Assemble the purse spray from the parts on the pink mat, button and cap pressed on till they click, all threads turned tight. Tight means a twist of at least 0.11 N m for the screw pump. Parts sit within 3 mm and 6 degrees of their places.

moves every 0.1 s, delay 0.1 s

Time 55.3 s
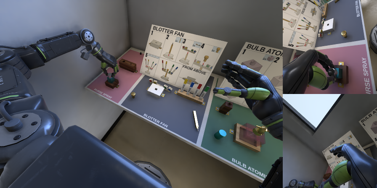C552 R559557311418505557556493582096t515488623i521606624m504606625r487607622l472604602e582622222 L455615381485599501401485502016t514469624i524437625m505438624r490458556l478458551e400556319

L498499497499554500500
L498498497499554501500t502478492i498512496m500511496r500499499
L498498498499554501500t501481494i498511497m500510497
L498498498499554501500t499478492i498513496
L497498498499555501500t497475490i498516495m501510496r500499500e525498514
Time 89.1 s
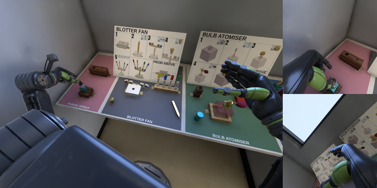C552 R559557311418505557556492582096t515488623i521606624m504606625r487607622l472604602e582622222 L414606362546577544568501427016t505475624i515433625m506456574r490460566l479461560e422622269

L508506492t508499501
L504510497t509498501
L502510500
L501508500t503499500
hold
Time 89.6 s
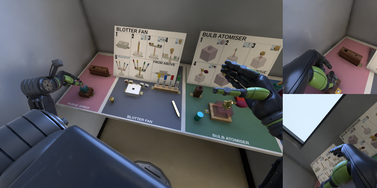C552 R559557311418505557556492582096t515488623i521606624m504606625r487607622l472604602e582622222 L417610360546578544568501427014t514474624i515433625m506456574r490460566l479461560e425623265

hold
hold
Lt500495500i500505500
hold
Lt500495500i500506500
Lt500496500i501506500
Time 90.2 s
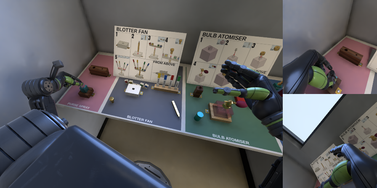C552 R559557311418505557556492582096t515488623i521606624m504606625r487607622l472604602e582622222 L417611360546578543568501427008t515469624i515437626m506456574r490460566l479461560e426624264

Lt500496500i501506500
Lt500496500i501506500
Lt500498499i500503499
Lt501494498i501507497m500500499r500500499l500500499
Lt501489497i502511496m500500497r500500497l500500497
Lt501488496i502511496l501500497
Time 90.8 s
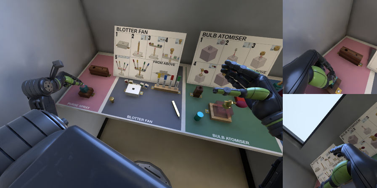C552 R559557311418505557556492582096t515488623i521606624m504606625r487607622l472604602e582622222 L417611360546578543568501427003t515467624i516442625m506456573r490460565l479461559e426624264

L500498499t501488496i502511496m500500497r500500497
L500496499m500500497r500500497l501499497
L501495500m500500497
L501496500m500500497r500500497l500500498
Lm500500497r500500497l500500498
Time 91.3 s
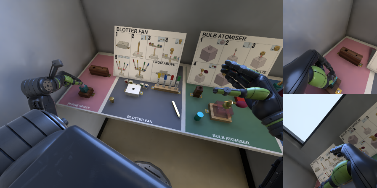C552 R559557311418505557556492582096t515488623i521606624m504606625r487607622l472604602e582622222 L417610360546578543568501427002t515466624i516442625m507456568r491460561l479460555e426623265

hold
Lm500500497r499499498l500499498
L501500499
L501503499
L501503499m500499498r500499499l500499499
hold
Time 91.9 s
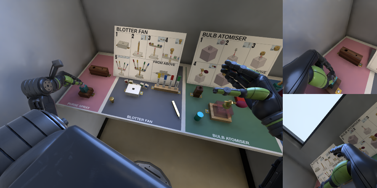C552 R559557311418505557556492582096t515488623i521606624m504606625r487607622l472604602e582622222 L417611360546578544568501427002t515466624i516442625m507456564r490459558l479459552e426623264

hold
Lt501490497i501509497r500499499
Lt501502501i500494502m500505508r500499500
Lt500519503i501475503m498496537r500501502l500500501
Lt499536501i504465501m498463558r500501503l500500503
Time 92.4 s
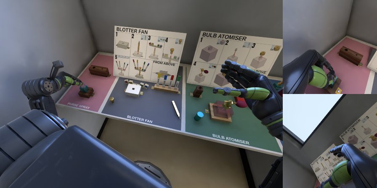C552 R559557311418505557556492582096t515488623i521606624m504606625r487607622l472604602e582622222 L417611360546578544568501427004t515467625i516438627m507459569r490458557l478458551e426624264

Lt500541498i505469499m496441549r500501507l501503504
Li506479497m500446522r500500505l500501504
Lt500514497i504486497m504471504r500500503l500501502
Lm503488500r500500502l500500502
Lr500500502
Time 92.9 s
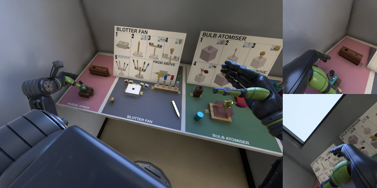C552 R559557311418505557556492582096t515488623i521606624m504606625r487607622l472604602e582622222 L417611360546578543568501427096t515511623i523397625m505397626r490459563l478460556e426624264

L501494500500501500500t500488501i500511500m500510499r500501503l501501503
R503499499500501500500 L503484499500502500500t500488501
R506499499 L510480497500510500500t500486501i500511500m500511500r500500501
R509500498500502500500 L521483495500522500500t500488500i501510500m500512500
R511500498500503500500 L531487493499532500500t500487500i501512500m500512500
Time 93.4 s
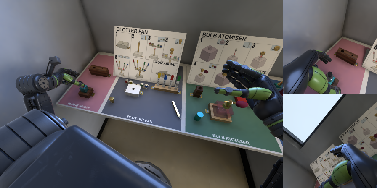C552 R561556311418505558557492582096t515488623i521606624m504606625r487607622l472604602e583621222 L420605359550577538560501420075t515498624i523409626m506407625r490460566l479461559e423622266

R513500497500504500500 L537489491499536500500t500488500i500510500m500512500
R516499497500504500500 L543489489500536500500t500497500i500499500m500501500
R518499497500505500500 L548490488500536500500t500493500i499502500m500503500r500500498l500499498
R520500496500506500500 L552492487499533500500t500501500i500502500m500501500r499500500l500499500
R520500495500506500500 L553494487499530499500t500497500i500505500m500504500r500500499
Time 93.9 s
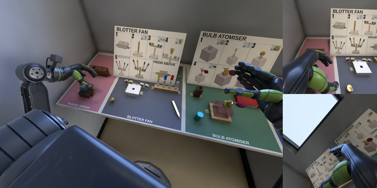C552 R569557310423505564564492577096t515488623i521606624m504606625r487607622l472604602e585621219 L442600353563578500500501400051t515484625i523419626m506419625r490460565l479461558e413616273

R521499494500506500500 L553496486500526499500t500500499m500503500r500500501l500500501
R521499494500506501500e500501493 L554498486500522500500t500496500
R522500493500506501500e499501493 L554499486500519500500t500501500e510501519
R522500493500506500500 L554499486500516499500t500501500e513502520
R521499492500506500500 L554498487500513499500e515502520
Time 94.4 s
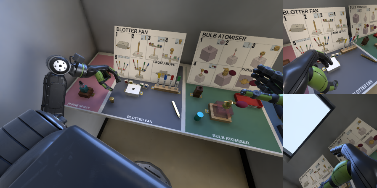C552 R580557307431505572572493569096t515488623i521606624m504606625r487607622l472604602e585621215 L471599345557578474458500409046t515483624i524423626m506422625r490460566l479461559e414614283

R520499492501506500500 L554498487500511500500e517502520
R519500492501506500500 L555498487501509500500e520502520
R518500492500506500500 L554498487501507499500e523504520
R517499492500505500500 L554498487500505499500e527505519
R515499492500505500500 L554498487500504499500e531504518
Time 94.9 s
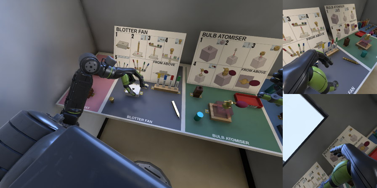C552 R590557304439505579579492561096t515488623i521606624m504606625r487607622l472604602e586621211 L499599338551578464442500418047t515484624i524423626m506422625r490460566l479461559e423615294

R512499493500504500500 L553498486501503499500e534504516
R510499494500503500500 L553498484501502499500e537505513
R507499495500502500500 L552498482e539505509
R505499496500502500500 L551499481500501500500e540504506
L550502480
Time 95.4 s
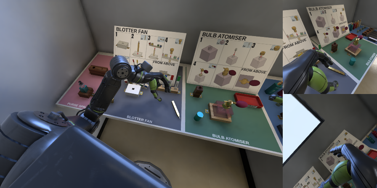C552 R596557301444505583583493556096t515488623i521606624m504606625r487607622l472604602e586621208 L528599329549578461438500421047t515484624i524423626m506422625r490460566l479461559e441617302

R500499499 L550506480501500499500
L549512482
L547518484e522501497
L545522485e514497504
L542525486500500499500e511496505
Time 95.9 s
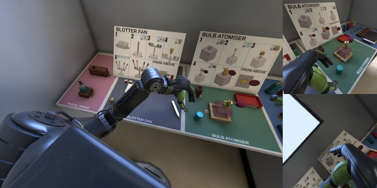C552 R596557301445505583583493555096t515488623i521606624m504606625r487607622l472604602e586621208 L554606320549578461438500422047t515484624i524423626m506422625r490460566l479461559e459619302

L531525490e505496505
L517524494e497499503
L505518498
hold
hold
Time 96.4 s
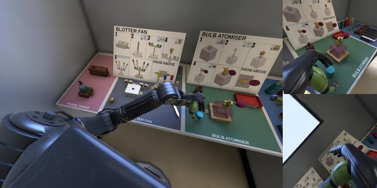C552 R596557301445505583583493555096t515488623i521606624m504606625r487607622l472604602e586621208 L566618316549578461438500422047t515484624i524423626m506422625r490460566l479461559e461618304

hold
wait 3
R497498499 L497499500
hold
R498498499
hold
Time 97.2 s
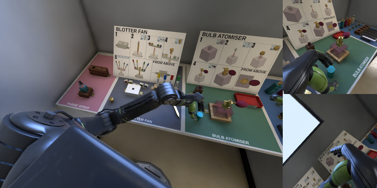C552 R596557301445505583583493555096t515488623i521606624m504606625r487607622l472604602e586621208 L566618317549578461438500422047t515484624i524423626m506422625r490460566l479461559e460618303

hold
L506505505
L513512509
L514516509e505495506
L510516507e500493511
L504516505501500500500
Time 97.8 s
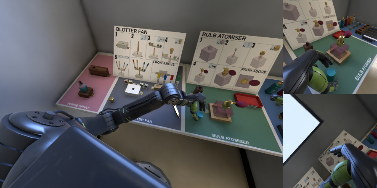C552 R596557301445505583583493555096t515488623i521606624m504606625r487607622l472604602e586621208 L570622319549578460437500422047t515484624i524423626m506422625r490460566l479461559e463617304

L501514502
R498498499 L499508500500500500500
hold
hold
Lt500495500i500506500m500505500
hold
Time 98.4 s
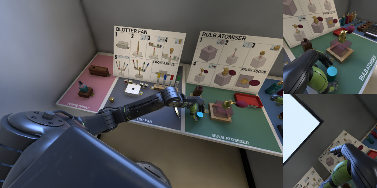C552 R596556300445505583583493555096t515488623i521606624m504606625r487607622l472604602e586621208 L572628321549578461437500422047t515484624i524423626m506422625r490460566l479461559e462617305

Li500506500m500505500
Lt500496500i500506500m500505500
Li500506500m500505500
Lt500497500i500507500m500505500
Lt500496500i500507500m500505500
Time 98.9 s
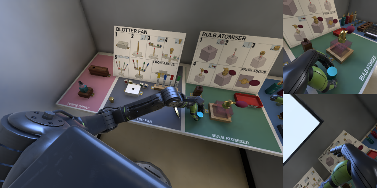C552 R596556300445505583583493555096t515488623i521606624m504606625r487607622l472604602e586621208 L572628321549578461438500422031t515478624i524433626m506430625r490460566l479461559e462617305

Lt500496500i500507499m500505500
Lt500501500i500501499m500505500
Lm500505500
Lt500495499i499504499m500501499
Lt501489498i499507499m500501499r500500498l500500499
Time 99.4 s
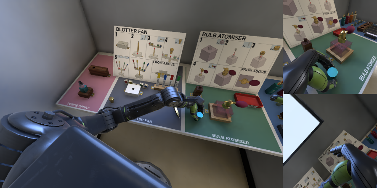C552 R596556300445505583583493555096t515488623i521606624m504606625r487607622l472604602e586621208 L572628321549578461438500422026t515478625i524437625m506437626r490460566l479461559e462617305

Li499506499r500500497l501500497
Lm500502499r500500497
Lm500503499r500500497l501499497
Lr500500497
Lr500500497l500500498
L499497500i499506498r500500497l500500498
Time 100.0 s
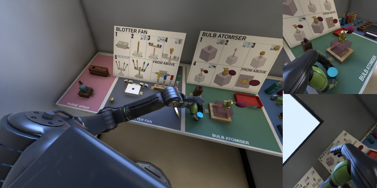C552 R596556300445505583583493555096t515488623i521606624m504606625r487607622l472604602e586621208 L572628321549578461438500422024t515476624i524438626m506437625r490460562l479460555e462617305

L499487500t501490498l500500498
L498475500r500499498l500499498
L492466503500497500500r500499498l500499498
L484461507500495500500i499507498
L476457511500492500500t501489498r499499498l500499499
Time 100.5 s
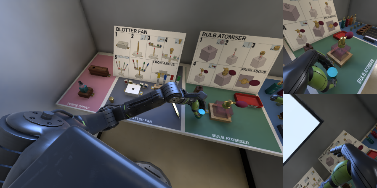C552 R596556300445505583583493555096t515488623i521606624m504606625r487607622l472604602e586621208 L570620321549578462439500421024t515476624i524438626m506437625r490459558l479459552e463615308

L471456512500491500500m500504498
L469454514500490500500r500499499
L468457517500490500500r500498499e492485519
L466466524500490500500
L463476531500490501500
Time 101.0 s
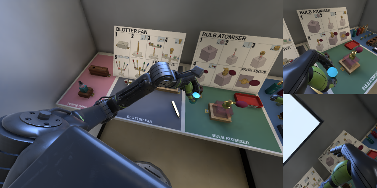C552 R596556300445505583583493555096t515488623i521606624m504606625r487607622l472604602e586621208 L556596329555578470453500412024t515476624i524438626m506437625r490458556l478458551e460609315

L461487535500490500500
L461495537500490500500
L459499536500490500500
L457500533500491500500
L455500530500491500500
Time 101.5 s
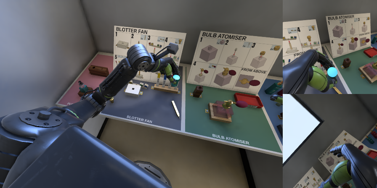C552 R596556300445505583583493555096t515488623i521606624m504606625r487607622l472604602e586621208 L536590348560578481470500405024t515476624i524438626m506437625r490457556l478458551e446605319

L453499529500490501500
L452499526500490500500
L451500523500490500500
L449500520500490500500
L449499517500491501500
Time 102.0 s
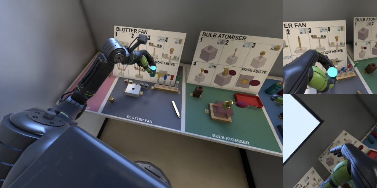C552 R596556300445505583583493555096t515488623i521606624m504606625r487607622l472604602e586621208 L511590363562578492488500401024t515476624i524438626m506437625r490457556l478458551e427603314

L448499514500491501500
L447499511500490500500
L446499507500490500500
L445500504500490501500t502489498i499508498m500503499
L446499501500490501500
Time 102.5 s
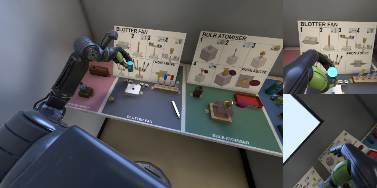C552 R596556301445505583583493556096t515488623i521606624m504606625r487607622l472604602e586621208 L482590371563578503505500400024t515476624i524438626m506437625r490457556l478458551e410601303

L446499499500490500500
L446499496500490500500
L446500494500490501500
L447500491499491501500
L447501490499491500500
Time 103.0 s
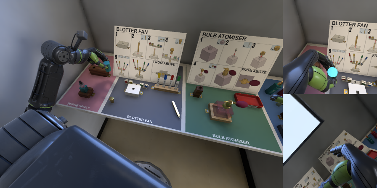C552 R596556301445505583583493556096t515488623i521606624m504606625r487607622l472604602e587621208 L453590371561578515523501403024t515476624i525439626m506437625r490457556l478458551e403603289

L447503491500490500500
L447505492500490501500
L449507494499491501500
L453509495499491500500
L466512497500493500500
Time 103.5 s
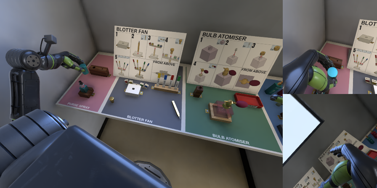C552 R596556301445505583583493555096t515488623i521606624m504606625r487607622l472604602e587621208 L424592367557578525540500408024t515476624i525439626m506437625r490457556l478458551e402607277

L481513498
L493509499t503489498m500502499
L499502500500499501500
hold
hold
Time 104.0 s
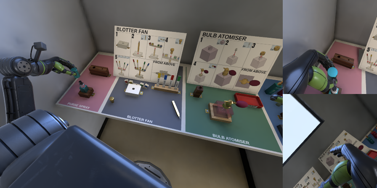C552 R596556301445505583583493555096t515488623i521606624m504606625r487607622l472604602e587621208 L413597367555578529546501411024t516476624i525438626m506437625r490457556l478458551e403609272

hold
L501499499
L502499499
L503499499
L503499499
hold
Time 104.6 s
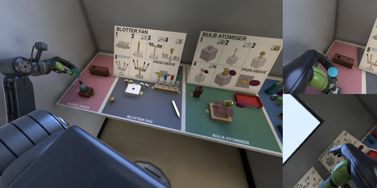C552 R596556301445505583583493555096t515488623i521606624m504606625r487607622l472604602e587621208 L414597367555578529546501411024t516476624i525438626m507437625r490457556l478458551e403609272

hold
L504502494499500499500
L508506489498500499500
L508510488498500499500
L507512490
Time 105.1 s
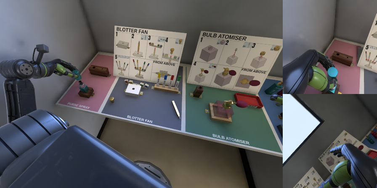C552 R596556301445505583583493555096t515488623i521606624m504606625r487607622l472604602e587621208 L416599364556578528546499411024t516476624i525438626m507437625r490457556l478458551e404610270

L504513494499500499500
L502512498
L501507500
hold
hold
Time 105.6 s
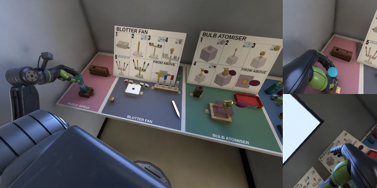C552 R596556301445505583583493555096t515488623i521606624m504606625r487607622l472604602e587621208 L417605362557578527546497411024t516476624i525438626m507437625r490457556l478458551e407613266

hold
Lt501489498i498508497m500501500
hold
L500499501
hold
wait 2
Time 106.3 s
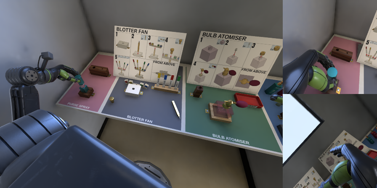C552 R596556301445505583583493555096t515488623i521606624m504606625r487607622l472604602e587621208 L417605362556578527546497411024t515476624i524438626m507436625r490457556l478458551e407613266

L501499498500500502500
L501500498499500504500
L501502498499500504500
L501503499
L501505499
L500506499
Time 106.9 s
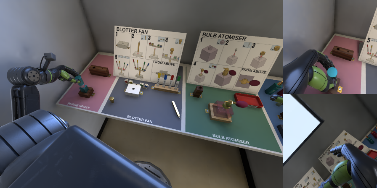C552 R596556301445505583583493555096t515488623i521606624m504606625r487607622l472604602e587621208 L417606361553581526546498411024t515476624i524438626m507436625r490457556l478458551e407612266

L500504500
L501501500
hold
hold
Lt503485497i498510497m499504499r500500501
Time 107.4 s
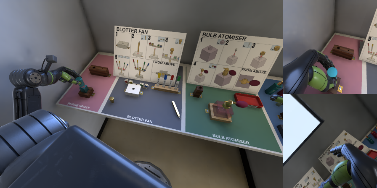C552 R596556301445505583583493555096t515488623i521606624m504606625r487607622l472604602e587621208 L417608361553581526547498412024t515476624i524438626m507436625r490457556l478458551e407613265

Lt504475493i497515495m499509497r500501501l501501501
L501503500t505466487i497520492m499513494
L501508500
L501510499t504466487i496521491m500514494r500499499l500499499
L501510499m500514495
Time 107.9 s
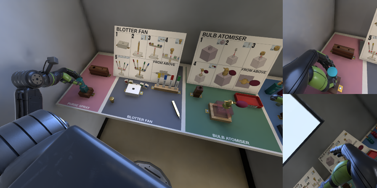C552 R596556301445505583583493555096t515488623i521606624m504606625r487607622l472604602e587621208 L417610361553581526547498412021t516474624i526439626m506437625r490458557l479459552e408614264

L501509500
L501510500
L501510500
hold
L501505501
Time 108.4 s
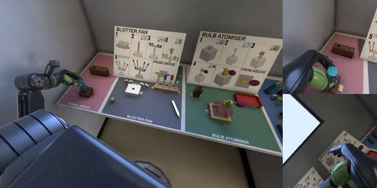C551 R596556301445505583583492555096t515488623i521606624m504606625r487607622l472604602e586621209 L416612362553580527547500412021t517474624i526439626m507437625r490457556l478458551e409615263

L501500500
L501496500
L501494500
L501494500
L501495500
